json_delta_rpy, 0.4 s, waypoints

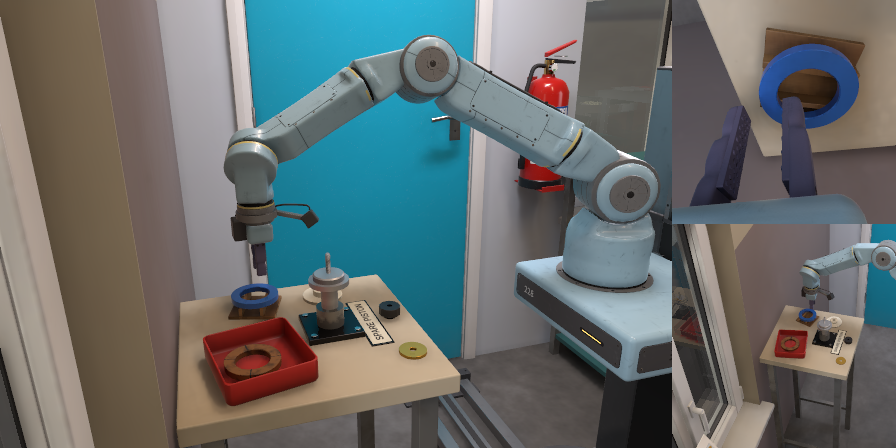R 698 -86 69, 1 0 -100, -7 100 0, 25. Camera 774 805 442, -22 -92 -32, -97 25 -4

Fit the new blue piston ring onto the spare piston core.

{"arm": {"position": {"x": 17.6, "y": -5.6, "z": -29.0}, "grip": 0.33}}
